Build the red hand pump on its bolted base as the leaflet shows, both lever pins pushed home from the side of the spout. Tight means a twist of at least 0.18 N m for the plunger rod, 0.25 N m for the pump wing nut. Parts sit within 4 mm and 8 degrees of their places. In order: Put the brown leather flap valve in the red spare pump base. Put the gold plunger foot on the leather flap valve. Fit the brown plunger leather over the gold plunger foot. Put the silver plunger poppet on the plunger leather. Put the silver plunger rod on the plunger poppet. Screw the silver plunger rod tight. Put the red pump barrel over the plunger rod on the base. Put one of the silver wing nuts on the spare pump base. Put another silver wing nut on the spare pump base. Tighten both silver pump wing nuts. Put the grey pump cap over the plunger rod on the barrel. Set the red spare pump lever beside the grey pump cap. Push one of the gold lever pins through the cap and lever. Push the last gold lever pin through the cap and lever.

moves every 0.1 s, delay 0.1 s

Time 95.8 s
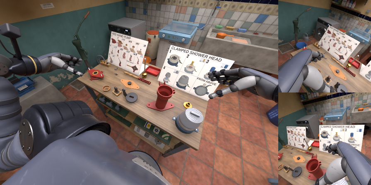C551 R564559309431565531541500591096t515488623i521606624m504606625r487607622l472604602e618587226 L429563340571563530542497409096t515512623i521394624m504394625r487393622l472396602e389598259 E536551

hold
Rm500498500
Ri498500500m500481499r500489501l500498501
Ri496500500m500456485r500458494l502476507
Ri495500500m502444462r502436467l506446496
Rm502458456r503448447l507438468
Ri498500500m502482468r502476456l504462454
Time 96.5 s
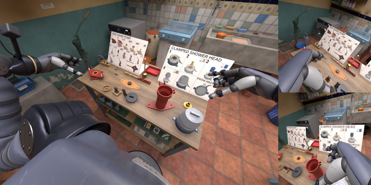C551 R564559309431565531541500591073t515488623i516605624m505548592r489543592l477551598e618587226 L429563340571563530542497409096t515512623i521394624m504394625r487393622l472396602e389598259 E536551

Rl502488462
Rm500499494l500500484
Rm500500496r500501495l501500495
Rr500500498
Rm500500498r500500498 Li501500500r500511501l500502501
Rr500500498l500500499 Li502500500m501500500r500542494l502524507
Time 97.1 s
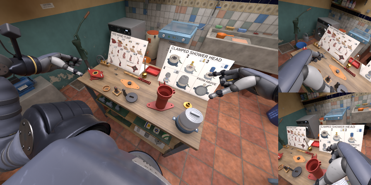C551 R564558309431565531541500591072t515488623i516605624m506544575r490540568l479539560e618587226 L429563340571563530542497409096t515512623i521394624m504394625r487393622l472396602e389598259 E536551

Rr500500498 Lm502500500r502564467l506554496
Lr503552448l507562468
Li501500500r502525456l504538454
Ll502512462
Lr500500495l500500484
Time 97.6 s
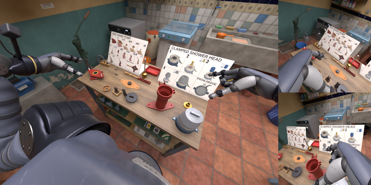C551 R564558309431565531541500591072t515488623i516605624m506544574r490540566l479539559e618587226 L429563340571563530542497409096t515512623i523395624m506394625r490461572l478462570e389598259 E536551

Lr500499495l501500495
Lr500500498
R498499500500500502500 Lr500500498
R495498500499499505500e500500500 Lr500500498l500500499
R491497500498498508500e501499500 Lr500500499
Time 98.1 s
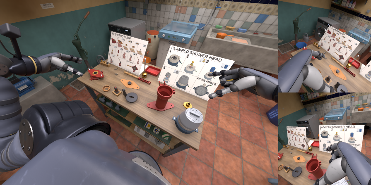C551 R564558309430565531541500591072t515488623i516605624m506544574r490540566l479539559e618587226 L429563340571563530542497409096t515512623i524395624m506394625r490461568l479461560e389598259 E536551

R489496500497498511500e501499500 Lr500499499
R486494500496497515500e500499500
R483492499495497518500e500499500
R482490499494497521500e501499500
R481487498492497524500e501499500
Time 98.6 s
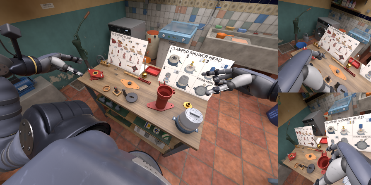C551 R555555309414546523534518592072t515488623i516605624m506544574r490540566l479539559e618586226 L429563340571563530542497409096t515512623i524395624m506394625r490460567l479461559e389598259 E536551

R481484498490496528500e500499500
R482481499487496531500e500499501
R485478499485496534500e501499500
R488475501482496537500e501499500
R493473503479496539500e501499500
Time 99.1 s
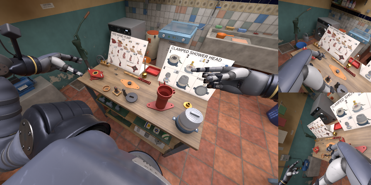C551 R546544308401502512512548587072t515488623i516605624m506544574r490540566l479539559e618585226 L429563340571563530542497409096t515512623i524395624m506394625r490460567l479461559e389598259 E536551

R498471506476496541500e500498501
R505471510473496543500e501498500
R512472515470496545500e501498500
R519475520467496547500e501499500
R526480525465496549500e500499501
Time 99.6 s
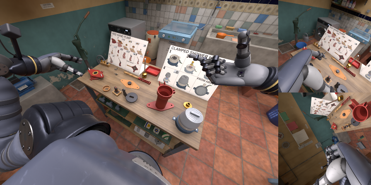C551 R547526312425438522457571555072t515488623i516605624m506544574r490540566l479539559e619584227 L429563340571563530542497409096t515512623i524395624m506394625r490460567l479461559e389598259 E536551

R532488530463495550500e500499501
R537497534462495552500e500499500
R540507538461495553500e501498500
R542518539460495554500
R543527539460496555500
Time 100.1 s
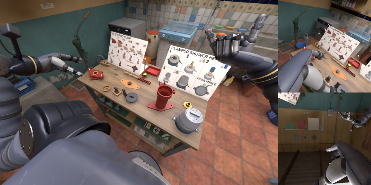C550 R570522334497434575401514508072t515488623i516605624m506544574r490540566l479539559e620583227 L429563340571563530542497409096t515512623i524395624m506394625r490460567l479461559e389598259 E536551

R541534536462497554500
R538535531467500550500
R534531526471503545500
R530524521475505537500e499496507
R524517516479506529500e498497509
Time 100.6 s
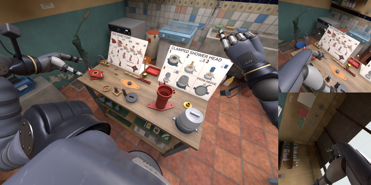C551 R590540351525500597422441520072t515488623i516605624m506544574r490540566l479539559e620581228 L429563340571563530542497409096t515512623i524395624m506394625r490460567l479461559e389598259 E536551

R517512512481504523500e497497511
R510509508481502520500e497496512
R503511505480500518500e497495512
R498516503479498517500e497495511
R495521501477496516500e497495511
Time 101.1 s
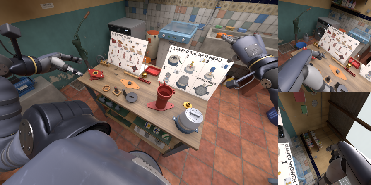C551 R597551357519550584456427553072t515488623i516605624m506544574r490540566l479539559e618578235 L429563340571563530542497409096t515512623i524395624m506394625r490460567l479461559e389598259 E536551

R493529497474495516500e498493511
R493534493471495516500e499491509
R494534489470495514500e498491510
R493532485472495513500
R493528483474495512500
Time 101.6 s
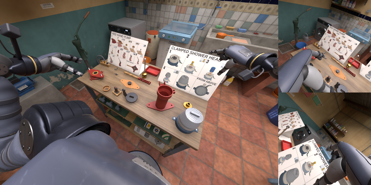C551 R594567353496584553468448579072t515488623i516605624m506544574r490540566l479539559e617575239 L429563340571563530542497409096t515512623i524395624m506394625r490460567l479461559e389598259 E536551

R494523481475495511500
R493518480477494509500
R493513480480494508500
R493509481482495507500
R495506482485495507500
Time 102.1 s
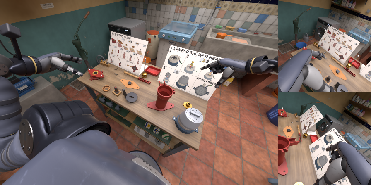C551 R589579341475596511466480592072t515488623i516605624m506544574r490540566l479539559e616572243 L429563340571563530542497409096t515512623i524395624m506394625r490460567l479461559e389598259 E536551

R495504484487495506500
R496502486489496505500
R497501489492497503500
R498500492494497502500
R499500495496498502500
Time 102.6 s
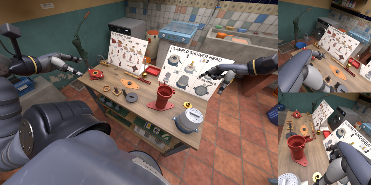C551 R586581332466593488460497592072t515488623i516605624m506544574r490540566l479539559e616570245 L429563340571563530542497409096t515512623i524395624m506394625r490460567l479461559e389598259 E536551

hold
R500500499
hold
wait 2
R504503502t500508501i500492501 L502504505499501504500t500492501i500511501m500508500
R509508503t500512501i500489501 L505509511498502508500t500488501i500515501m500512500
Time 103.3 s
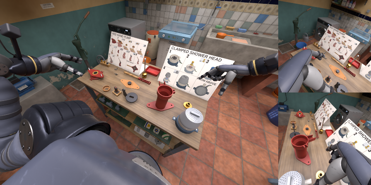C551 R586581331464592484458500591072t515488623i516605624m506544574r490540566l479539559e616570245 L429563340571563530542497409096t515512623i524395624m506394625r490460567l479461559e389598259 E536551

R516517506t500512501i500488501 L511516520498502507500t500488501i500513500m500512500
R522525510t500512500i500487500 L516524528498501505500t500488500i500511500m500512500
R523534514t500513500i500486500 L521530534499500504500t500487500i500512500m500512500
R520541517t500513500i500487500 L523533537499500504500t500487500i500511500m500512500
R512546517t500512500i500493500 L526534536498501505500t500495500i500505500m500506500
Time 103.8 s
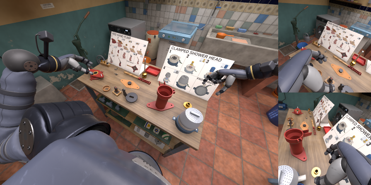C550 R594592335464592484458500591044t515506624i516586625m506544574r490540566l479539559e614572248 L436573352565572526539498408066t515494624i524415625m506412625r490460567l479461559e386594265 E536551

R503547516t500504500i500495500 L529535534498502508500t500496500i500502500m500505500
R494548513t500502500i500496500 L532535531497502511500t500502500m501500500e491477539
R488547508t500502500 L535534528496502513500t500495500i500503500m500503500r500500499
R484543501t500503500i499498500e493519497 L536534527496503514500t500498500i500501500m500502500
R482537497t500505500i500495500 L537534527496503514500t500494500i500503500m500504500
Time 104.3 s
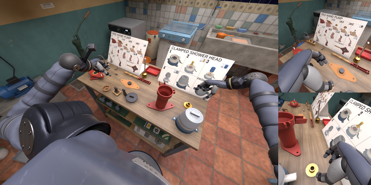C551 R595617342464592483458500591029t515515624i516576625m506544574r490540566l479539559e606579253 L451592369553583519536498407052t515488624i524422625m506419625r490460566l479461559e382584283 E536551

R487531495t500502500i499500500 L535535527497503513500t500499500i500499500m500501500
R492527495 L533536528498502511500
R497519497t500499500i500502500 L529538528498501507500
R499514499 L525538528499500505500e535429558
R500507500 L522537528500500503500e548437553
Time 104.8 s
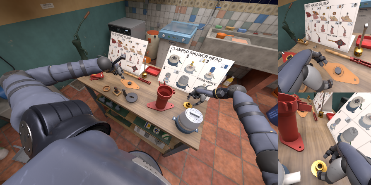C551 R589634341465592484458500591026t515519624i515575625m506544574r490540566l479539559e603588250 L469614385535593511531500405047t515484624i524422625m506422625r490460566l479461559e393550321 E536551

R500503500 L523538526e557453548
L517534520500500500500e553471537
L510530511e539487524
L504523505500500500500e524497514
L501517501e516500509
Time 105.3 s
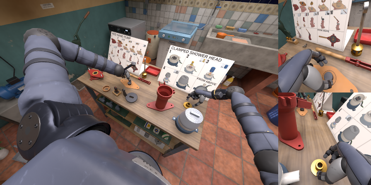C551 R589635341464592484458500591026t515518624i515575625m506544574r490540566l479539559e603588250 L477632395533594510530500405047t515484624i524422625m506422625r490460566l479461559e416536339 E536551

R500499499 L500509500e509500505
L500504500e504500502
Le503498501
hold
hold
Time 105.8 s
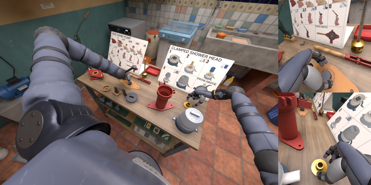C551 R589635341464592484458500591026t515518624i515575625m506544574r490540566l479539559e603589250 L478636396533594510530500405047t515484624i524422625m506422625r490460566l479461559e419536340 E536551

R498502500 L498502499
R496505500 L497505498
R495509499 L496509498
R497511500 L497510498500499500500
R498510500 L498509499
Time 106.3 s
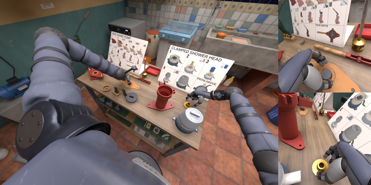C551 R588638340464592484458500591026t515518624i515575625m506544574r490540566l479539559e602590250 L477639395532594510530500405047t515484624i524422625m506422625r490460566l479461559e418537341 E536551

R499507500t500505500i500496500 L500507500t500496500i500504500m500504500
R500504500 L500504500t500495500i500505500m500505500
R500502500t500505500i500495500 L500502500i500505500m500505500
Rt500504500i500495500 Lt500496500i500505500m500505500
Rt500504500 Lt500496500i500505500m500505500
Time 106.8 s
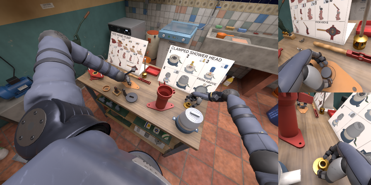C551 R587641341464592484458500591019t515523624i516571625m506544574r490540566l479539559e601591251 L476641395532594511531500405038t515480624i524427625m506426625r490460566l479461559e419539341 E536551

Rt500504500i500495500 Lt500496500i500505500m500505500
Rt500505500i500495500 Lt500501500i500505500m500505500
Rt500499500i500495500 Lt500501500i500505500m500505500
R500500500t500501500i500499500 Li500505500m500505500
Rt500509498i500492498m500500499r500501499l500501499 Li500506500m500499500
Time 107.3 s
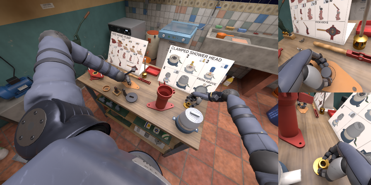C551 R587641341464592484458500591014t515525625i516566626m506544574r490540566l479539559e601591251 L476641395532594511531500405030t515480625i524435626m506434625r490460566l479461559e419539341 E536551

Rt501518495i502485495m500500497r500500497l501501498 Li500506500
Rt502523493i503480493l501501497 Lt500490499i499503499m500504499
Ri503480493m500500497r500500497 Lt501481496i499506497m500509497r500500497l501499498
R500499500t502522493i503479493m500500497r500500497l500500498 Lt501483496
R500494500m500500497r500500497l500500498 L500495500t501486497m500506498r500500497l501499497
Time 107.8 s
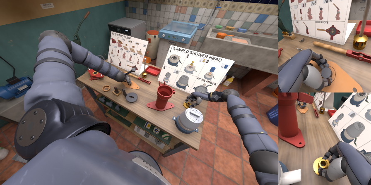C551 R587641341464592484458500591011t515528624i515565625m506544570r490540562l479540556e601591251 L476642395532594511531500405027t515478625i524436625m506435625r490460564l479461558e419539341 E536551

R500488500m500500497r500500497l500500498 L500488500t501484496i499507498m499507498r500500497e497490497
R500477500 L501479499l500500498
R500467500500501500500m500500497r500501497l500501498 L502472498r500500497l500500498
R499457500500503500500 L502466497i498508498m500508497l500500498
R497453500500504500500m500500497r500501497l500501498e514483495 L503464497t502482495i498510497m500509496r500499497l500499498
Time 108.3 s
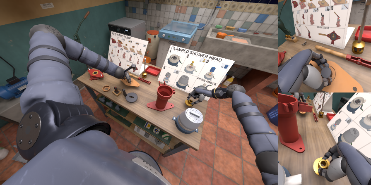C551 R587627341464592484460500592011t514528624i516565625m506544566r490541558l478541553e605587249 L477630394532594511531500405027t515477624i524436625m506434625r490460560l479460554e415532338 E536551

R496450500500505500500 L504463497t502480495i498511497m500510496l500499498
R496449498500505500500m500501498r500501498l500501498 L504464497t502479494m500511495r500499498l500499498e496479490
R496450490500504500500 L504464497r500499498l500499498e497478489
R495453481500503501500 L504466498m500510496e497481490
R495458471500503501500r500502500 L503473498e497485492
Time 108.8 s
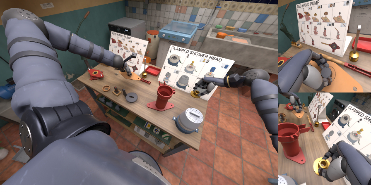C551 R585601337463592487468500595011t514528624i516565625m506545563r490542556l478542551e613579244 L479611393532594511531500405026t515477624i524436626m506435625r490458557l478458551e412521332 E536551

R494464464500504500500 L502482498r499499499e498489494
R493475458499509500500 L501491498e500494497
R492487454499514501500 L500497499
R490498455500513501500
R488505461500510501500
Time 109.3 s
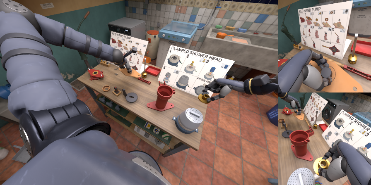C551 R581590317462592494483500599011t514528624i516565625m506545563r490543556l478542551e621578228 L479607393532594511531500405026t515477624i524436626m506435625r489458556l478458551e412519330 E536551

R490506473499507500500
R493504485499504500500
R496502494
hold
Rt504522493m500500499
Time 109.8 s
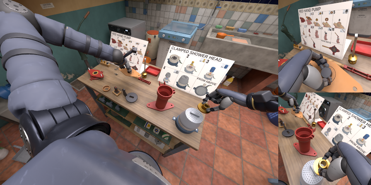C551 R577593307461592497492500600011t514528624i516565625m506545563r490543556l478542551e624580215 L479607393532594511531500405026t515477624i524436626m506435625r489458556l478458551e412519330 E536551

hold
hold
hold
hold
L497499500
L493497501500499500500e491505496
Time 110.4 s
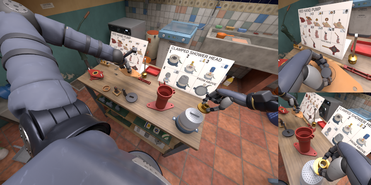C551 R577593307461592497492500600011t515528624i516565625m506545562r490543556l478542551e624580215 L479607393532594511531500405026t515477624i524436626m506435625r489458556l478458551e412519330 E536551

R500499499 L489495502e486509494
L485494503500498500500e482512492
L482495503500497500500e479516490
L481497502500497500500e477522489
L482498500500498500500e476527488
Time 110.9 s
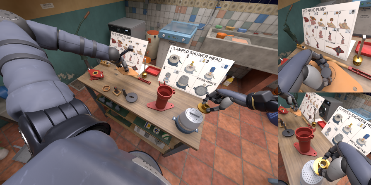C551 R577593307461592497492500600011t515528624i516565625m506545562r490543556l478542551e624580215 L472604394532594512535500406026t515477624i524436626m506435625r489458556l478458551e402527326 E536551

L483499498500498500500e477532488
L486501497500498500500e478540488
L491503496e483543490
L497505495e491535494
L501504495e497513498
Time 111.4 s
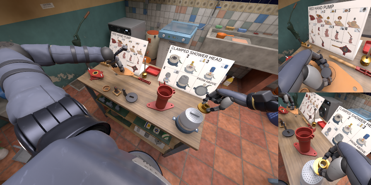C551 R578593307461592497492500600011t515528624i516565625m506545562r490543556l478542551e624580215 L465605393532594512537499407026t515477624i524436626m506435625r489458556l478458551e393543321 E536551

L504503495500501500500
L504501496e498527498
L504503495500501500500e499537497
L507505494500502500500e501539497
L516504492501504500500e506547498
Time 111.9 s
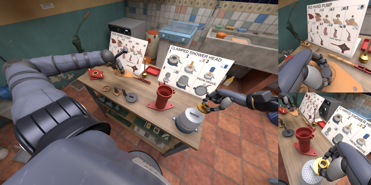C551 R577593307461592497492500600011t515528624i516565625m506545562r490543556l478542551e623580215 L467607391532594512536499407026t515477624i524436626m506435625r489458556l478458551e391555319 E536551

L525504488500506500500e514553501
L531500488500507500500e520549504
L533498488500508500500e525545506
L534496487500509500500t501480495i498511496m500511496r500499500e528538507
L533494488500509500500e529532507
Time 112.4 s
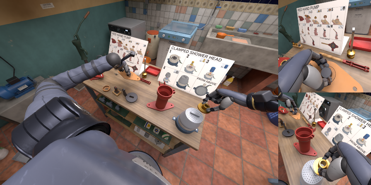C551 R577593307461592497492500600011t515528624i516565625m506545562r490543556l478542551e624580215 L480608385533594509526500403026t515477624i524436626m506435625r489458556l478458551e399580320 E536551

L531492489500508500500e527527507
L527492489500507500500e526521507
L523492490500507500500e522515506
L517492493500505500500e517510505
L511495495500503500500e512506504
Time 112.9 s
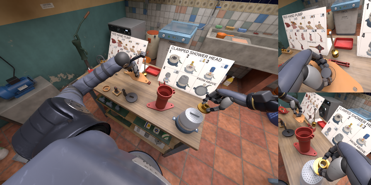C551 R577593307461592497492500600011t515528624i516565625m506545562r490543556l478542551e623580215 L495605380534594504511500401026t515477624i523437625m506435625r490457556l478458551e414594324 E536551

L506497497500502499500e506504501
Le501501500
hold
hold
hold
